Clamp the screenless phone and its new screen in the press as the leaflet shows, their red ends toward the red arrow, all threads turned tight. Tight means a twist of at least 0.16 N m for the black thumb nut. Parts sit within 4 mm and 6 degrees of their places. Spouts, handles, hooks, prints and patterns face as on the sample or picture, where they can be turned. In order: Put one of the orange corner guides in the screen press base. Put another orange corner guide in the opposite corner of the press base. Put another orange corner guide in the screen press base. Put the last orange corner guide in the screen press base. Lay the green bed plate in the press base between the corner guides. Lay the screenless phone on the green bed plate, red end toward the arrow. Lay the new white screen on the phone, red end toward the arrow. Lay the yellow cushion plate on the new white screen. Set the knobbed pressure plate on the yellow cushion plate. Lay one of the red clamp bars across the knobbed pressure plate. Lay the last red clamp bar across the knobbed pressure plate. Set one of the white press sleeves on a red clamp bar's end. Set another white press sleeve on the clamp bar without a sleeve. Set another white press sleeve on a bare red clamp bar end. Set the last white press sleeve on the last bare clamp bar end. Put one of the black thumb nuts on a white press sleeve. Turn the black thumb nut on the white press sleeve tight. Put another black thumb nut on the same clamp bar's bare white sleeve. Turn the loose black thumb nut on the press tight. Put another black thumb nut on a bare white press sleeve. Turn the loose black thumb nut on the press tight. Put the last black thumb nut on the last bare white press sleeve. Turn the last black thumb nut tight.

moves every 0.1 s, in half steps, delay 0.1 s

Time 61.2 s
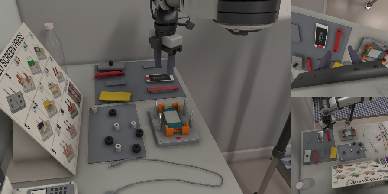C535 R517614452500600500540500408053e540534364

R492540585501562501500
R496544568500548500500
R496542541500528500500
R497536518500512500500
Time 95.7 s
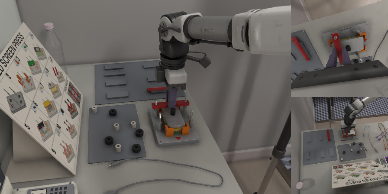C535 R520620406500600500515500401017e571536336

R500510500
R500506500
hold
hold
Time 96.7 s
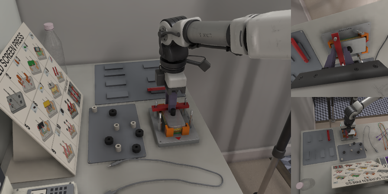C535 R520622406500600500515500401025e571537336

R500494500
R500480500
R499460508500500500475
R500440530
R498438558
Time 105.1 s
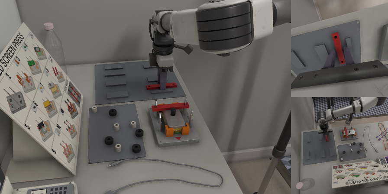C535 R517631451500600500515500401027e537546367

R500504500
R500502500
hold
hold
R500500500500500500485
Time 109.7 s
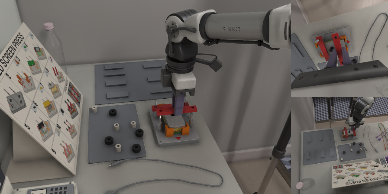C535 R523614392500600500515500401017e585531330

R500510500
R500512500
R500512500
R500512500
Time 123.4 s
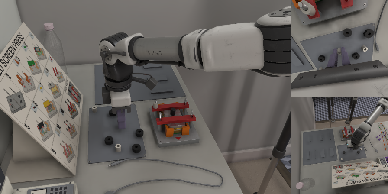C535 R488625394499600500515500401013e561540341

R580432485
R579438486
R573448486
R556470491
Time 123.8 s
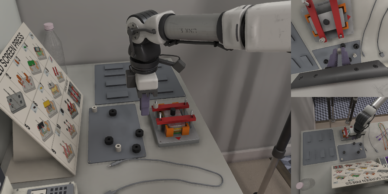C535 R505611391499600500515500401013e575531334

R537492494
R519506497
R506508500
hold
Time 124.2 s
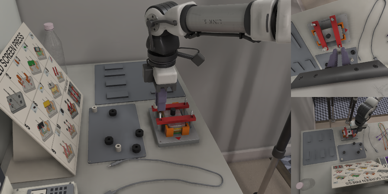C535 R512609390500600500515500401013e579530333

hold
hold
R500502500
hold
hold
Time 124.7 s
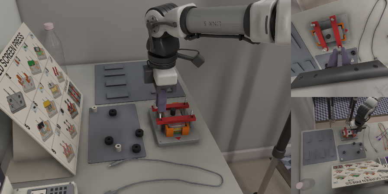C535 R512610390500600500515500401013e579530333

hold
R499508499
R499518499
R499522499
R500520500
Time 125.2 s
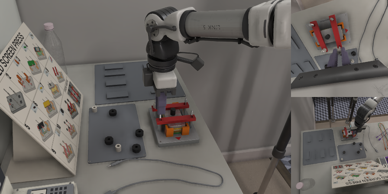C535 R511613390500600500515500401013e578531333

R500524500
R500528500
R500524500
R500516500
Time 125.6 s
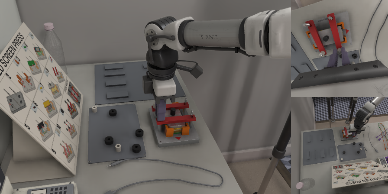C535 R512618390500600500515500401013e577534333

R500508500
hold
hold
R500500500
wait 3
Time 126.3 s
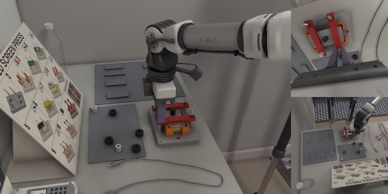C535 R511619390500600500515500401013e577534333

R500500500500500500512
hold
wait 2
R500496500
R500484500
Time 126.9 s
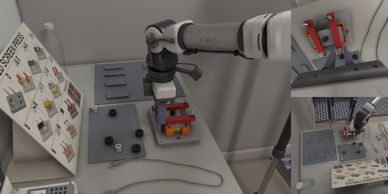C535 R511619390500600500515500401025e577534333

R496466496
R484444491
R464444481500500500497
R440476468
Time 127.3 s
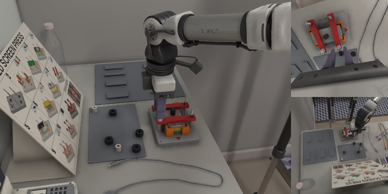C535 R509610389500600500515500401025e578530333

R422516460
R419542457
R426550459
R436552464
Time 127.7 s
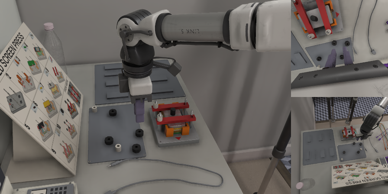C535 R494614380500600500515500401022e569535337

R448548471
R464542481
R481532490
R495518497
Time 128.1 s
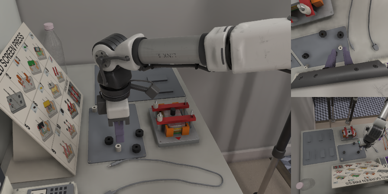C535 R484623375500600500514500401022e564541339

R500508500
R500504500
hold
hold
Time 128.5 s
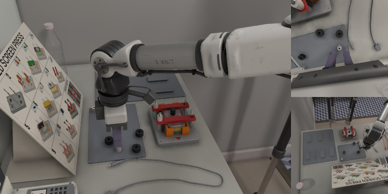C535 R484625374500600500515500401022e564542339

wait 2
R500508500
R500516500
R501524501
R500526500
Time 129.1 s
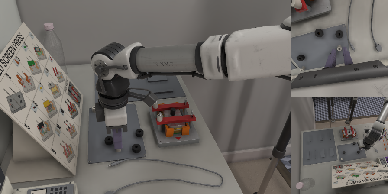C535 R484627375500600500515500401022e564544340

R500522500
R500516500
R500508500
hold
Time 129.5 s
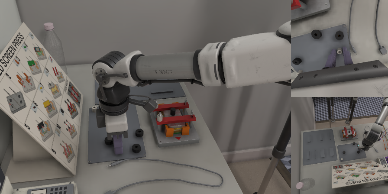C535 R484632375500600500515500401022e563546340

hold
R500500500500500500486
hold
hold
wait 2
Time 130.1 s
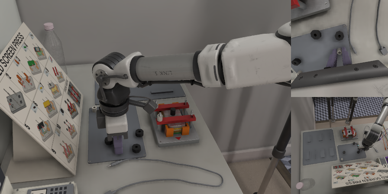C535 R484632375500600500515500401014e563546340

hold
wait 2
R500482500
R504464502
R524440509
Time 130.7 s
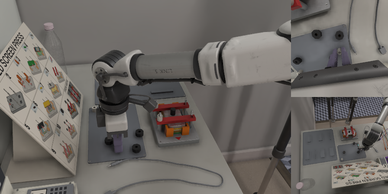C535 R484628375500600500515500401014e564543339

R548428519
R571430526
R589446531
R598460536
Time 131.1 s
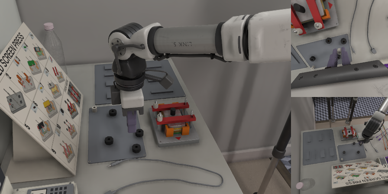C535 R498614380499600500514500401014e574533335

R603470537
R603476537
R600480537e552486483
R594486534e549488486
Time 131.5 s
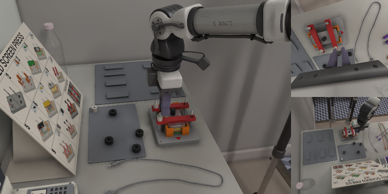C535 R519608388499600500515500401014e586527331

R586492531
R564504524
R539512517
R518514508
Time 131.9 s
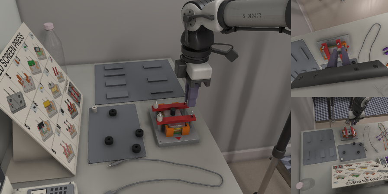C535 R533608393500600500515500401014e592526329

R507510502
hold
R499502499
hold
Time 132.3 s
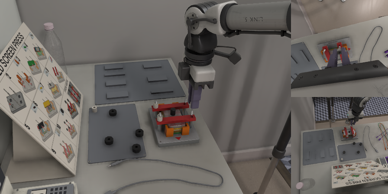C535 R533610393500600500515500401014e593526329

hold
hold
R499510501
R499518501
R499522501
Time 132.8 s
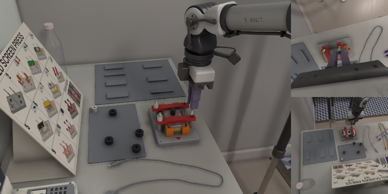C535 R533611394500600500514500401014e592528329

R500520500
R500524500
R500528500
R500524500
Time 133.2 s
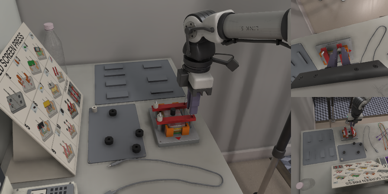C535 R533616394500600500514500401014e590530329

R500516500
R500508500
hold
R500502500
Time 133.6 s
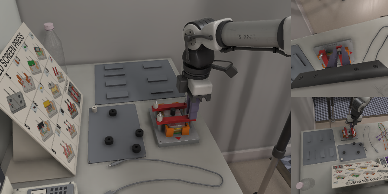C535 R533619394500600500515500401014e590531329

hold
R500502500500500500512
hold
hold
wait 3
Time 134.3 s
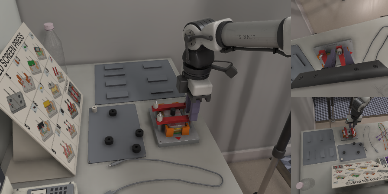C535 R533619394500600500515500401026e590532329

R500496500
R500482500
R497464500
R483440505
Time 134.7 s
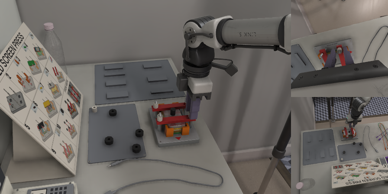C535 R533615394500600500515500401026e591529329

R462428512500500500503
R432448523
R406480533
R394506538
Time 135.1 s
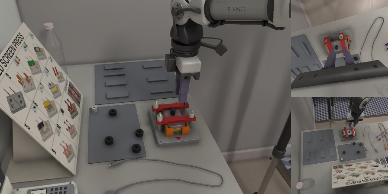C535 R520605398500600500515500401026e580525333

R391518537
R393526536
R394530535
R396534536
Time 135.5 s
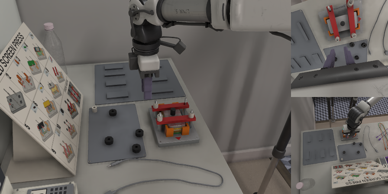C535 R497610405500600500514500401029e560531343

R396532536
R399534534
R403534530
R410536529
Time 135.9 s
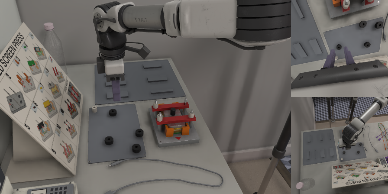C535 R476616413501600500515500401029e545538357

R419536526
R439534519
R464532511
R484522503
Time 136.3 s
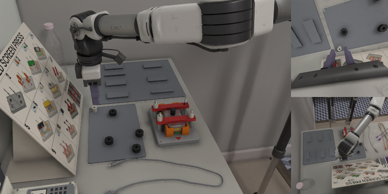C535 R463623417500600500514500401029e536544368

R494512500
hold
R500502500
hold
hold
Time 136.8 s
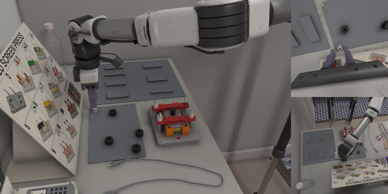C535 R462625417500600500515500401029e536545369

hold
R500508500
R499518499
R499526499
R500526500
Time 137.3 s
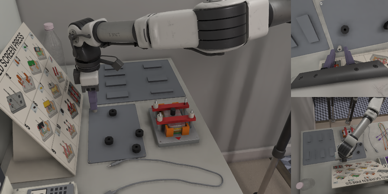C535 R462628417500600500514500401029e536547369

R500522500
R500514500
R500506500
R500502500
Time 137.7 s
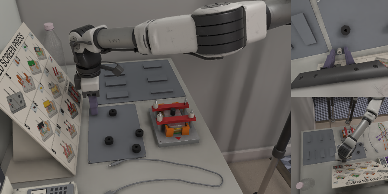C535 R462631417500600500514500401029e536549369

R500500500501500499480
hold
R500500500500500500500
hold
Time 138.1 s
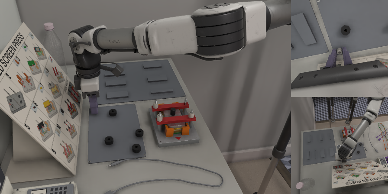C535 R462631417500600500514500401014e536549369

hold
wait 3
R504484499
R516468497
R543450494
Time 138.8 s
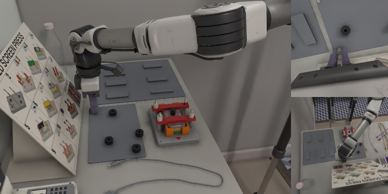C535 R463629417500600500515500401014e537547368

R573444492
R593446487
R603456484
R609464484
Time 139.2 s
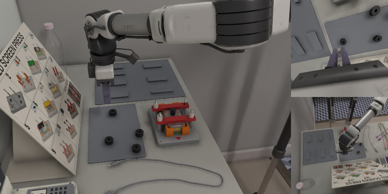C535 R478618415499600500514500401014e547537355

R610470485e562470443
R610472485e563476447
R610474485
R607476485
